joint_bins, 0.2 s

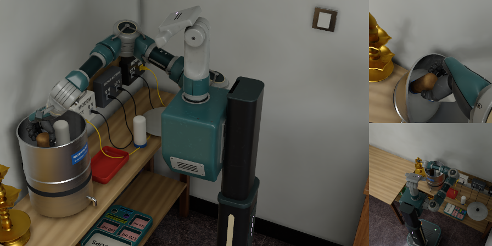R joints 106 14 -101 102 -113 83 -82, 538 87 284, 0 1 -100, 99 -13 0, 55, tips 16 12 125, 21 82 126, 4 82 126, -13 82 122, -28 84 109. Torso joints 641. Base. Camera -392 1258 1331, 29 -77 -56, -93 -36 1

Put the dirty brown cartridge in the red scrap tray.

126 104 128 99 147 172 190 146 128 128 128 128 128 128 128 128 128 128 128 128 128 128 128 128 128 128 128
